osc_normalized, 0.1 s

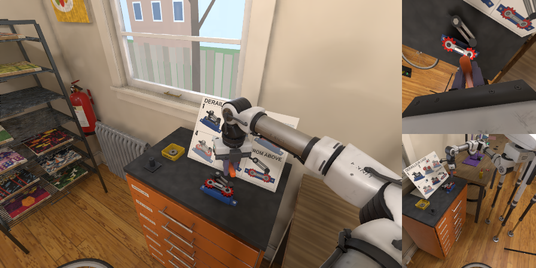R 696 -170 149, 1 0 -100, -1 -100 0, 15. Base. Head -8 33. Camera 258 -12 594, 83 -12 -55, -14 -99 0

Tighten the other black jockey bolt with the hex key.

[0.000, 0.000, 0.000, 0.003, 0.001, 0.345, 1.00, 0.000, 0.000, 0.000, 0.000, 0.000]
